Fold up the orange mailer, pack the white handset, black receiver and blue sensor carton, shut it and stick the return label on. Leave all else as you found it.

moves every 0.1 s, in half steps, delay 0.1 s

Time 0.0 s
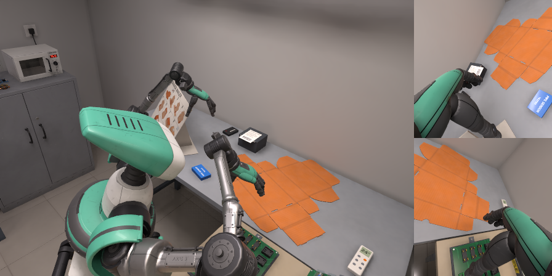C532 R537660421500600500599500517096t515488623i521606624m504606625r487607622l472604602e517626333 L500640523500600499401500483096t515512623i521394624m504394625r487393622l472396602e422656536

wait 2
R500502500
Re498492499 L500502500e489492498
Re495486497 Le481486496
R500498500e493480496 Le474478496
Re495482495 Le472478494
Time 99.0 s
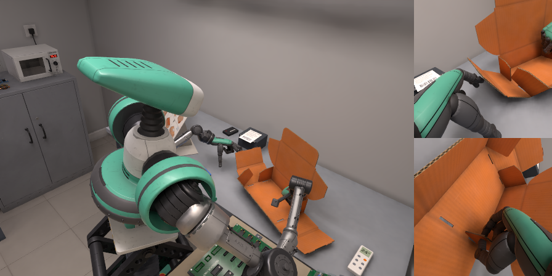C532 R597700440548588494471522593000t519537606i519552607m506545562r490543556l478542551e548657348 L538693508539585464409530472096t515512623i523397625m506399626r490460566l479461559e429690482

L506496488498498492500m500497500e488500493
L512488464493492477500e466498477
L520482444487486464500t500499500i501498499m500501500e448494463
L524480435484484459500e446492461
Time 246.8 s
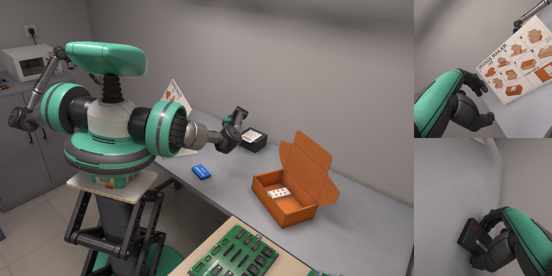C532 R545705597527593526435498576057t515511624i523587625m506580625r490540566l478539559e529651489 L380623568524593527415534459040t515481624i524426625m506426625r490460566l478461559e309649508

hold
Ri500490500m500492499r500500497
Rt500511498m500490498r500500497l501500498
Ri501493500m500489498l500500498
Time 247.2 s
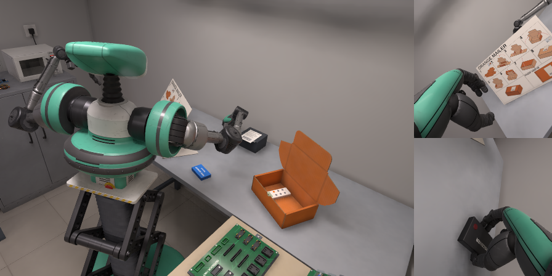C532 R545705597527593526435498576052t515515624i523584625m506580625r490540563l479539557e529651489 L380623568524593527415534459040t515481624i524426625m506426625r490460566l478461559e309649508

Rt499511499r500500497l500500498
Rt499511499m500488498l500500498
R505508495r500501497l500501498
R505486495e511488495
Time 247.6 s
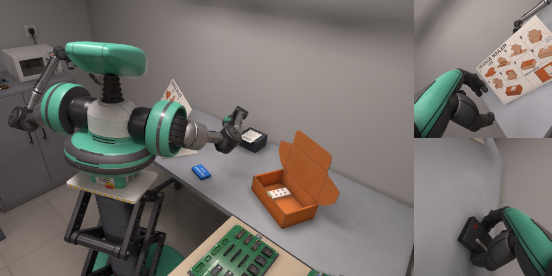C532 R545705597527593526435498576051t516515624i523583625m506579626r490540559l479540554e529651489 L380623568524593527415534459040t515481624i524426625m506426625r490460566l478461559e309649508

R505462497
R502440500t499513498i500498500r499501498l500501498
R500434500
R498432499
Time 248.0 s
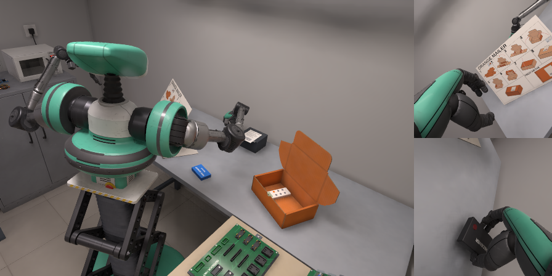C532 R546698597528593524435500576049t515515624i523580625m507579626r490541557l478541552e531648488 L380623568524593527415534459040t515481624i524426625m506426625r490460566l478461559e309649508

R500436500i500499500r500502499
R500460500
R500484500
hold
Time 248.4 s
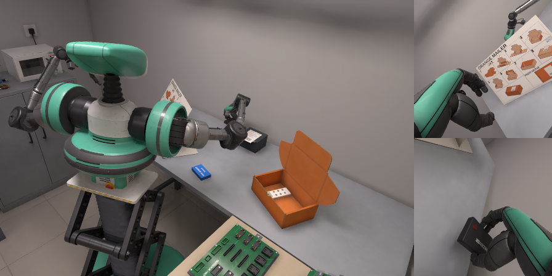C532 R546687597528593524435500576050t515515624i523580625m507579626r490543556l478541551e533645487 L380623568524593527415534459040t515481624i524426625m506426625r490460566l478461559e309649508

hold
hold
R475474473
R448454446
R438450420
